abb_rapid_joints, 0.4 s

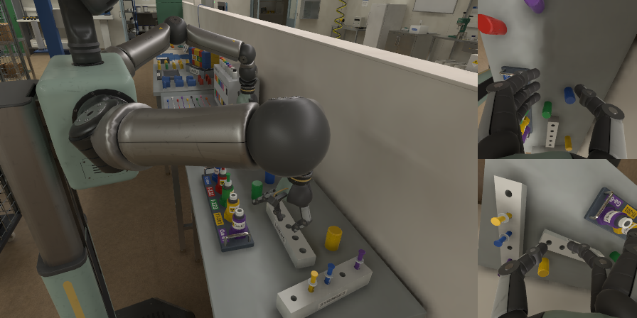R joints 118 56 -124 116 -70 13 37, 463 -290 190, -3 9 -100, -35 93 9, 32, tips 0 -25 145, 23 102 129, 0 24 147, -23 102 129. L joints 115 33 -129 80 -69 25 -54, 621 297 220, 1 0 -100, 99 -13 1, 56, tips 0 38 145, 23 -36 147, 0 -36 147, -23 -36 147. Torso joints 823. Base. Camera 84 -775 721, 37 79 -49, 91 -41 2
T_ROB_R: MoveAbsJ [118.0,56.1,-124.5,116.4,-70.1,12.8,37.0], vmax, fine, tool0;
T_ROB_R: g_MoveTo 31.5;
T_ROB_R: Set_thumb [0.0,-25.5,145.1];
T_ROB_R: Set_index [23.0,102.3,129.2];
T_ROB_R: Set_middle [0.0,23.8,146.7];
T_ROB_R: Set_ring [-23.0,102.3,129.3];
T_ROB_L: MoveAbsJ [115.5,33.1,-129.1,79.6,-69.2,24.7,-53.7], vmax, fine, tool0;
T_ROB_L: g_MoveTo 56.2;
T_ROB_L: Set_thumb [0.0,37.7,144.7];
T_ROB_L: Set_index [23.0,-36.0,146.6];
T_ROB_L: Set_middle [0.0,-36.2,146.9];
T_ROB_L: Set_ring [-23.0,-36.1,146.5];
Set_torso [822.9];
Set_base [0.0,0.0,0.0];

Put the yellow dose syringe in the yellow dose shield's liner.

T_ROB_R: MoveAbsJ [121.1,66.8,-128.2,109.1,-73.8,12.6,32.9], vmax, fine, tool0;
T_ROB_R: g_MoveTo 32.4;
T_ROB_R: Set_thumb [0.0,-26.0,145.0];
T_ROB_R: Set_index [23.0,102.4,129.2];
T_ROB_R: Set_middle [0.0,23.9,146.7];
T_ROB_R: Set_ring [-23.0,102.3,129.2];
T_ROB_L: MoveAbsJ [115.3,33.0,-129.1,79.5,-69.1,24.6,-53.7], vmax, fine, tool0;
T_ROB_L: g_MoveTo 55.6;
T_ROB_L: Set_thumb [0.0,37.3,144.6];
T_ROB_L: Set_index [23.0,-36.7,146.8];
T_ROB_L: Set_middle [0.0,-35.8,146.9];
T_ROB_L: Set_ring [-23.0,-36.3,146.6];
Set_torso [824.0];
Set_base [-0.1,-0.1,0.0];
